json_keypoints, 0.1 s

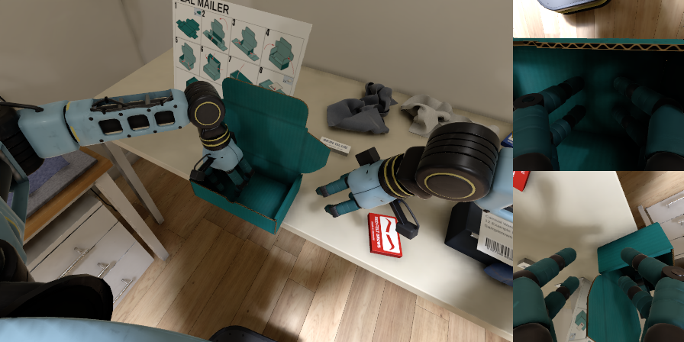R 425 -32 894, 26 41 -87, -77 63 6, 46, tips 19 -31 131, 19 31 131, -19 31 131, -19 -31 131. L 432 200 802, -3 -19 -98, 16 97 -19, 30, tips 19 24 131, 19 -23 131, -19 -23 131, -19 23 131. Base. Head 20 52. Camera 119 24 1304, 58 21 -79, 34 -94 0
{"right": {"points": [393.9, -81.7, 998.6, 450.6, -53.0, 891.8, 399.9, -11.8, 896.0], "thumb": [18.7, -30.7, 130.8], "index": [18.6, 31.0, 130.6], "middle": [-18.6, 31.0, 131.0], "ring": [-18.6, -30.9, 131.3]}, "left": {"points": [435.8, 223.0, 919.9, 436.1, 224.7, 797.3, 428.3, 176.3, 806.8], "thumb": [18.6, 23.5, 131.0], "index": [18.6, -22.6, 131.1], "middle": [-18.6, -22.6, 131.1], "ring": [-18.6, 23.4, 131.0]}, "base": [0.0, 0.0, 0.000], "head": [0.351, 0.907]}

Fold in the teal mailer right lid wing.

{"right": {"points": [416.9, -96.4, 990.6, 477.0, -52.9, 890.8, 419.3, -21.9, 891.1], "thumb": [18.7, -30.8, 130.8], "index": [18.6, 31.3, 130.6], "middle": [-18.6, 31.3, 131.0], "ring": [-18.6, -31.0, 131.3]}, "left": {"points": [436.4, 226.5, 906.3, 436.7, 231.0, 782.6, 427.2, 172.8, 795.2], "thumb": [18.5, 34.2, 133.2], "index": [18.6, -22.9, 131.1], "middle": [-18.6, -23.6, 131.3], "ring": [-18.6, 33.9, 133.2]}, "base": [-0.1, -0.1, 0.000]}
